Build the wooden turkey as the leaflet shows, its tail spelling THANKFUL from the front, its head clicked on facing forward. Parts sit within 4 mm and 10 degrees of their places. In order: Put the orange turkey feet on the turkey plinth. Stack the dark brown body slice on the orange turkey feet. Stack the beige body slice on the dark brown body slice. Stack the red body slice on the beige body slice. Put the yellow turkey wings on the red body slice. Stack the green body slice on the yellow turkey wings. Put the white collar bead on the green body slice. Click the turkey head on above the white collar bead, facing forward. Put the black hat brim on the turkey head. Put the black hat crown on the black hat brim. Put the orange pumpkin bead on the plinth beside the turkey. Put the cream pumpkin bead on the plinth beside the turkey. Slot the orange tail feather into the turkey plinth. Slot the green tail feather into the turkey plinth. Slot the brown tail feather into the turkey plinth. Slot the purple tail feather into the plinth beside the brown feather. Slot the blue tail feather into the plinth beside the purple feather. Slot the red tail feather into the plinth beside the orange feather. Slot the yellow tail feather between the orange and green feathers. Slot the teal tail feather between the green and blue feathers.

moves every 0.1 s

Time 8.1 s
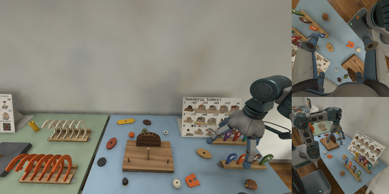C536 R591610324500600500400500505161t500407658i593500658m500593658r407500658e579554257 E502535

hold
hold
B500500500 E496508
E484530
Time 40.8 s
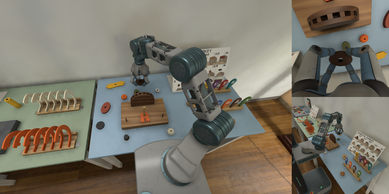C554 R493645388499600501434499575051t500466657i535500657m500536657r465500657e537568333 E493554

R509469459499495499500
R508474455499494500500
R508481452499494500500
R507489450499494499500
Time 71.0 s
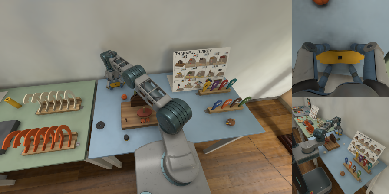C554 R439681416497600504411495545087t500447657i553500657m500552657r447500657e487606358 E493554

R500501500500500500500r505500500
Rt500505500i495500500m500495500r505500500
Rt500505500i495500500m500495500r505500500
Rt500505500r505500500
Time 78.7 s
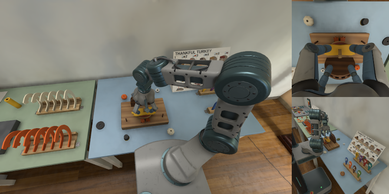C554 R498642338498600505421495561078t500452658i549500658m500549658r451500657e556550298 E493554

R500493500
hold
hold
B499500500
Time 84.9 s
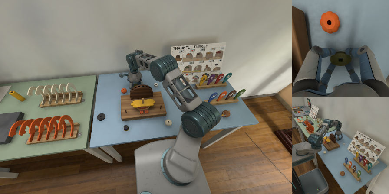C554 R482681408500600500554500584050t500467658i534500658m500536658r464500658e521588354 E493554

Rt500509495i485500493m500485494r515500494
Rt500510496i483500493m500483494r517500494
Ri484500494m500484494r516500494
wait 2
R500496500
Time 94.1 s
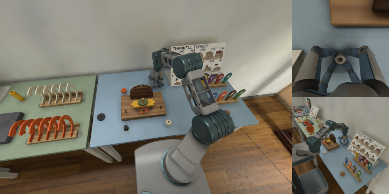C554 R522681413500600500421500562045t500468658i532500658m500532658r468500658e545584352 E493554

hold
Rt500506500i494500500m500495500r505500500
hold
Rt500506500m500494500r506500500
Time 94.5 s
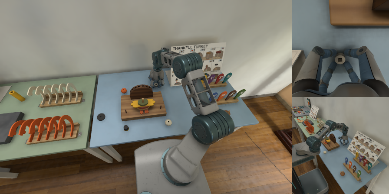C554 R522681413500600500421500562037t500473658i528500658m500529658r471500658e545584352 E493554

Rt500506500i494500500m500494500r506500500
Rt500506500i494500500m500495500r505500500
Rt500506500i494500500m500494500r506500500
Rt500502499i498500499m500498499r502500499
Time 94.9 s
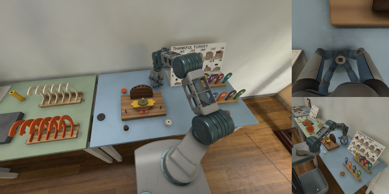C554 R522681413500600500421500562029t500477659i524500658m500525658r476500658e545584352 E493554

Rt500506497i493500496m500492496r508500496
Rt500509495i487500493m500486493r513500493
Rt500512494i484500492m500483492r517500492
Rt500511495i485500493r516500493
hold
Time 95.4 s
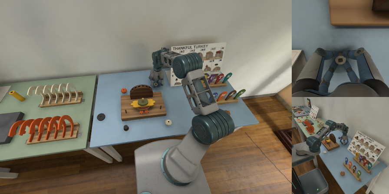C554 R522681413500600500421500562026t500478657i522500657m500524658r477500657e545584352 E493554

Rr515500493
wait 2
R500496499
R500489497
R501478491
R501467485e507481482
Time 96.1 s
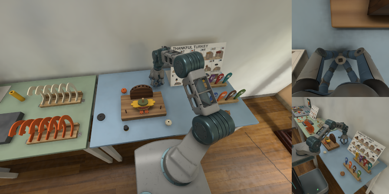C554 R523676411500600500421500562026t500478657i522500657m500524658r477500657e546581349 E493554

R501459477500501500500e510475473
R501455470
R499455465499501500500
R496458463499502500500
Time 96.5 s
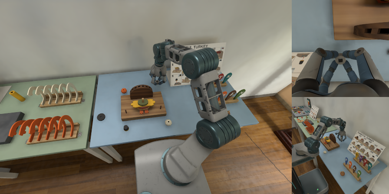C554 R522658399500600501422500563026t500478657i522500657m500524658r477500657e550569336 E493554

R492462460
R487466457499501500500
R481470455
R476475455499501500500
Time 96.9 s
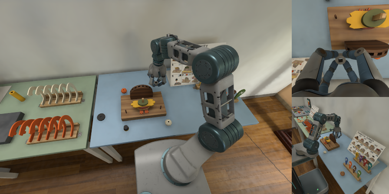C554 R517643382500600501423499564026t500478657i522500657m500524658r477500657e552558321 E493554

R472481455
R469486455499501500500
R467493457499501500500
R468499460499501500500e492499487
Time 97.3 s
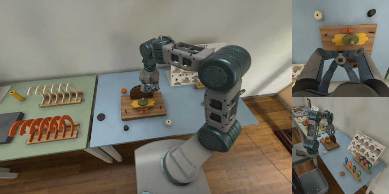C554 R504637363500600501425499566026t500478657i522500657m500524658r477500657e551553311 E493554

R475503470499501500500
R484503480499501500500
R493502491
R497501498
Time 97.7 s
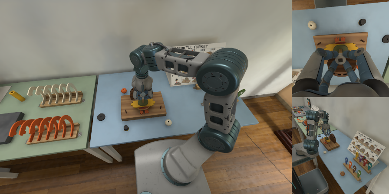C554 R497638353501600500426500567026t500478657i522500657m500524658r477500657e549553308 E493554

hold
hold
R500500500
hold
hold
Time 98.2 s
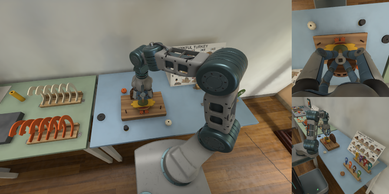C554 R496638354500600500425500567026t500478657i522500657m500524658r477500657e549554308 E493554

R500502500
R500504499500499500500
R501506499500498500500
R501508499
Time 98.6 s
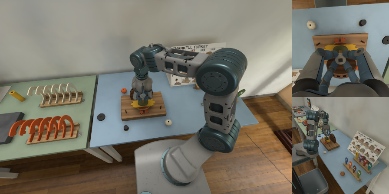C554 R497640353500600500424500565026t500478657i522500657m500524658r477500657e549554308 E493554

R501512500
R500515500
R500517500
R500518500
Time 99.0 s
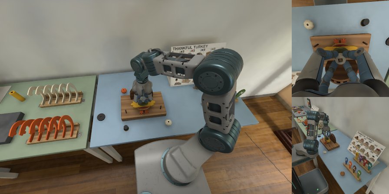C554 R497647353500600500424500565026t500478657i522500657m500524658r477500657e547555309 E493554

R500514500
R500508500t500508497i489501495m500487494r512501495
Rt500503499i496500498m500496498r504500498
R500501500t500499500i501500500m500501500r499500500
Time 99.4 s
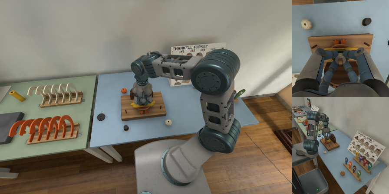C554 R497650353500600500424500565028t500477658i523500657m500525658r476500658e546555310 E493554

Rt500497500i503500500m500503500r497500500
Rt500495500i505500500m500505500r495500500
Rt500490500i510500500m500510500r490500500
Ri507500500m500507500r493500500
Rt500495500m500504500r496500500
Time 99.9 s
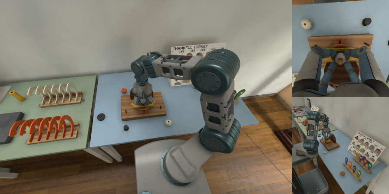C554 R497650353500600500424500565045t500468658i531500657m500532658r468500658e546556310 E493554

hold
Rm500499500
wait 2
R500497500
R501492500
R505483500500501500500
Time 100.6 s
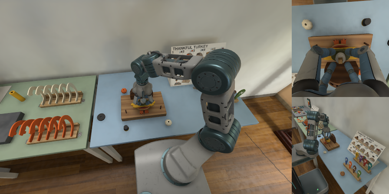C554 R497648353500600500424500565046t500467658i532500657m500532658r467500658e547555310 E493554

R511477500500502500500
R524479499500505500500
R537484499500508500500t500495500i506500500m500506500r495500500
R547492498500511500500t500493500i508500500m500508500r493500500
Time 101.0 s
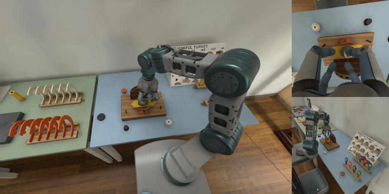C554 R506640353500600501429500571048t500466658i533500657m500533658r467500658e555552304 E493554

R553500497499512500500
R555505496499512500500r496500500
R555507496500513499500i501500500
R555509496500513499500
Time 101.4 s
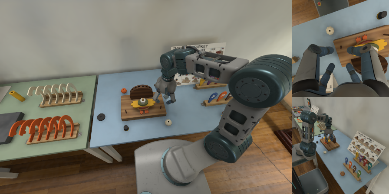C554 R527641351500600500441500581061t500460658i540500657m500540658r461500658e566549295 E493554

R555510496500512499500e516501479
R555510496500512500500
R554509494500512500500
R554509496500513500500
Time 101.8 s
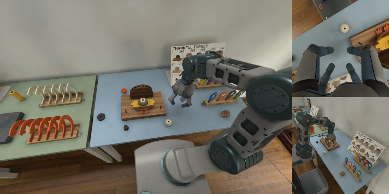C554 R553645349500600500459500591061t500460658i540500657m500540658r460500658e573549287 E493554

R554510496500513499500
R555509495500512499500
R554509496500512499500
R554509496500513500500
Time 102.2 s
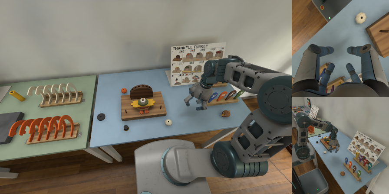C554 R576649347500600500477500597061t500460658i540500657m500540658r460500658e578549284 E493554

R555510495500513500500
R555510495500512499500
R554509496500512499500
R554510496500513499500e518509505
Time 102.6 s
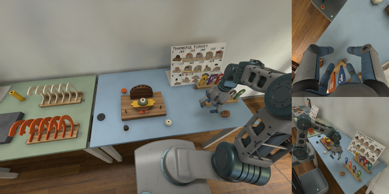C554 R600653344499600500495500600061t500460658i540500657m500540658r460500658e584551285 E493554

R554511496500513499500
R554513496500512499500
R552516500501512500500
R548520502501512500500
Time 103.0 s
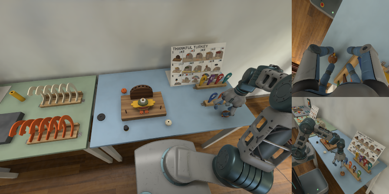C554 R623660343499600500514500599061t500460658i540500657m500540658r460500658e594556289 E493554

R542522503500511499500
R529520505500508499500
R517515505500505499500
R507507502501503499500
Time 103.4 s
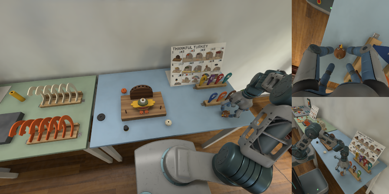C554 R636668344499600499526501597061t500460658i540500657m500540658r460500658e602562296 E493554

hold
hold
hold
R500500501
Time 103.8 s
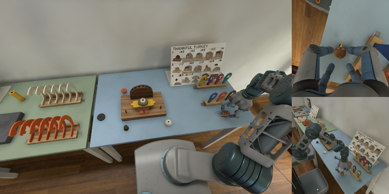C554 R637668344500600500527500596061t500460658i540500657m500540658r460500658e602562296 E493554

hold
hold
hold
R499506500
R499513499500499500500
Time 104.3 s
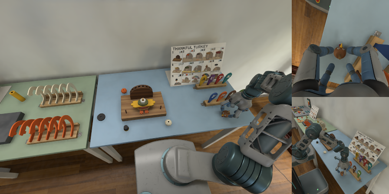C554 R637670344500600500527500596061t500460658i540500657m500540658r460500658e603563296 E493554

R500520499
R500522499499499499500
R500517500e503510506
R499510500500499500500
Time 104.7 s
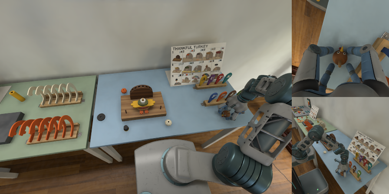C554 R637678344500600499525501597061t500460658i540500657m500540658r460500658e604566299 E493554

R500504499
hold
hold
Rt500506500i495500500m500494500r506500500
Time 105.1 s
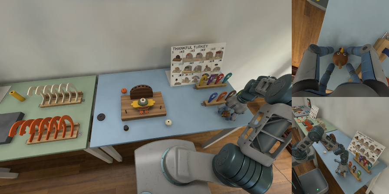C554 R637678344500600500525500597061t500460658i540500657m500540658r460500658e605567299 E493554

hold
Rt500506500i495500500m500494500
Rt500506500i495500500m500494500r506500500
Rt500506500i495500500m500494500r506500500
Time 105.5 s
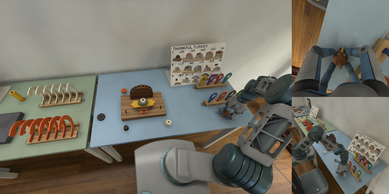C554 R637678344500600500525500597046t500468658i534500657m500533658r467500658e605567299 E493554

Rt500506500i495500500m500494500r506500500
Rt500501499i495500500m500499499r501500499
Rt500506497i494500498m500492497r507500497
Rt500514494i483500493m500480492r519500492
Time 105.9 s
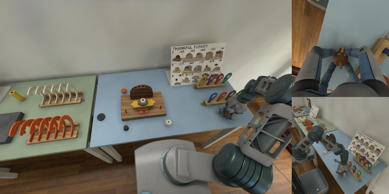C554 R637678344500600499525501597043t500470658i531500658m500532658r469500657e605567299 E493554

Rt500520491i473500487m500470486r529500486
Rt500521490i471500485m500468484r531500485
Rr530500485
hold
Rt500520491
hold
R499499500
